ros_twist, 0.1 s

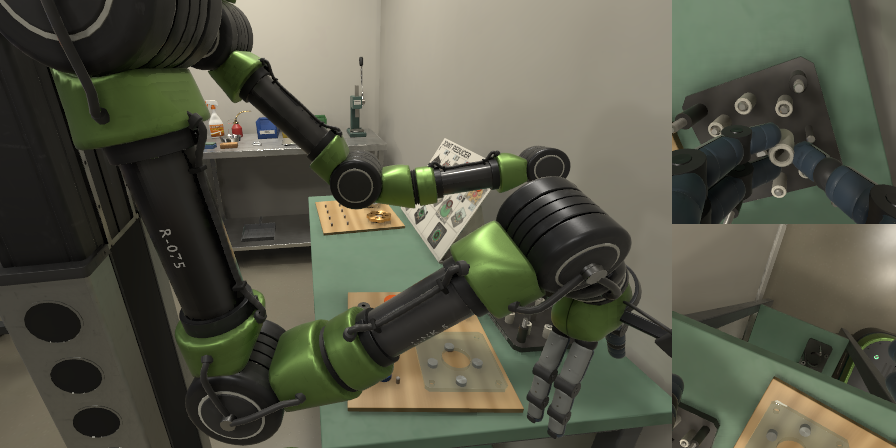R 515 -282 171, 17 -3 -98, -91 -38 -15, 126, tips 0 -75 146, 12 74 147, -12 74 147. L 714 12 105, -5 2 -100, 87 -49 -6, 6, tips 0 13 145, 12 -11 147, -12 -8 146. Base. Camera 191 -540 515, 13 90 -41, 99 -16 -3

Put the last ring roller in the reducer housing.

right_twist: {linear: {x: 0.000, y: 0.000, z: 0.000}, angular: {x: 0.00, y: 0.00, z: 0.00}}
right_gripper: {position: 0.126}
right_thumb: {thumb_x: 0.000, thumb_y: 0.000, thumb_z: 0.000}
right_index: {index_x: 0.000, index_y: 0.000, index_z: 0.000}
right_middle: {middle_x: 0.000, middle_y: 0.000, middle_z: 0.000}
left_twist: {linear: {x: 0.012, y: -0.028, z: -0.080}, angular: {x: 0.00, y: 0.00, z: 0.00}}
left_gripper: {position: 0.000}
left_thumb: {thumb_x: 0.000, thumb_y: 0.000, thumb_z: 0.000}
left_index: {index_x: 0.000, index_y: 0.000, index_z: 0.000}
left_middle: {middle_x: 0.000, middle_y: 0.000, middle_z: 0.000}
cmd_vel: {linear: {x: 0.000, y: 0.000}, angular: {z: 0.00}}
